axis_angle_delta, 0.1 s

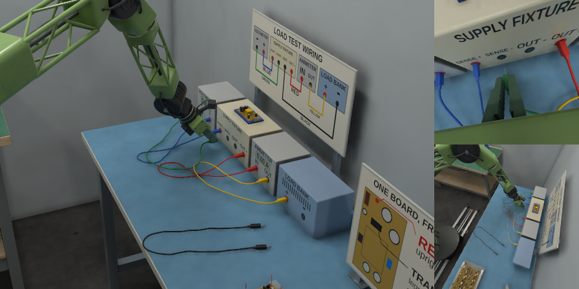R 1113 -82 43, 51 -37 -77, -58 -82 1, 10. Base. Camera -373 -924 1015, 75 42 -50, 50 -87 2

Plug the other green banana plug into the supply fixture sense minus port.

position: 0.2 0.0 -0.3; rotation: 0.21 -0.77 0.60 0.1; gripper: 0.0
